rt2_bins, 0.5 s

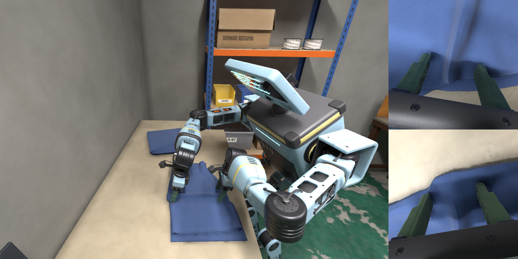R 610 -26 27, 24 -8 -97, -30 -95 1, 62. L 412 36 31, 25 -8 -96, -31 -95 0, 62. Base. Camera 728 607 676, -28 -85 -45, -95 31 1

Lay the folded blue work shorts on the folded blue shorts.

0 136 123 133 128 128 128 135 114 134 133 129 132 160 102 128 128 128
